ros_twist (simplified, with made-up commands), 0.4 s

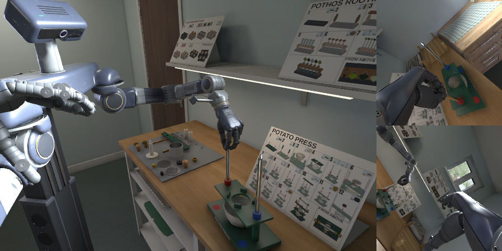R 320 -360 540, 67 23 -71, 36 73 58, 96, tips 15 -12 123, 21 106 124, 4 106 125, -13 107 122, -28 104 102. L 546 151 284, -1 1 -100, -61 79 1, 0, tips 20 -41 123, 23 -51 124, 5 -56 125, -10 -40 59, -21 -39 54. Base. Camera 569 -629 675, -19 91 -37, 98 18 -6

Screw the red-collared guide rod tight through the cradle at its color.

right_twist: {linear: {x: 0.000, y: 0.001, z: 0.000}, angular: {x: 0.00, y: 0.00, z: 0.00}}
right_gripper: {position: 0.096}
right_thumb: {thumb_x: 0.000, thumb_y: 0.000, thumb_z: 0.000}
right_index: {index_x: 0.000, index_y: 0.000, index_z: 0.000}
right_middle: {middle_x: 0.000, middle_y: 0.000, middle_z: 0.000}
right_ring: {ring_x: 0.000, ring_y: 0.000, ring_z: 0.000}
right_little: {little_x: 0.000, little_y: 0.000, little_z: 0.000}
left_twist: {linear: {x: 0.001, y: 0.003, z: 0.000}, angular: {x: 0.00, y: 0.00, z: -2.05}}
left_gripper: {position: 0.000}
left_thumb: {thumb_x: -0.007, thumb_y: -0.002, thumb_z: -0.002}
left_index: {index_x: 0.000, index_y: 0.000, index_z: 0.000}
left_middle: {middle_x: 0.000, middle_y: 0.000, middle_z: 0.000}
left_ring: {ring_x: 0.000, ring_y: -0.004, ring_z: -0.004}
left_little: {little_x: -0.001, little_y: -0.003, little_z: -0.005}
cmd_vel: {linear: {x: 0.000, y: 0.000}, angular: {z: 0.000}}
